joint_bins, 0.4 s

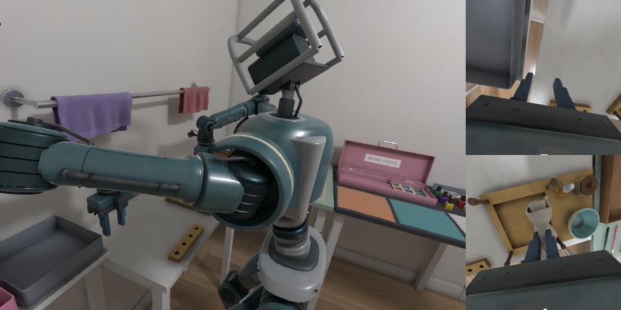R joints 108 58 -117 124 -98 83 -116, 387 -272 153, 8 -19 -98, 1 -98 19, 11. L joints 107 42 -123 109 -84 65 63, 429 187 118, 0 -1 -100, 0 -100 1, 42. Torso joints 393. Base. Camera -58 582 586, 32 -88 -36, -92 -38 10

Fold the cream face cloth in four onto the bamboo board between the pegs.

126 133 123 127 117 133 123 19 128 128 128 128 128 128 128 97 128 128 128 128
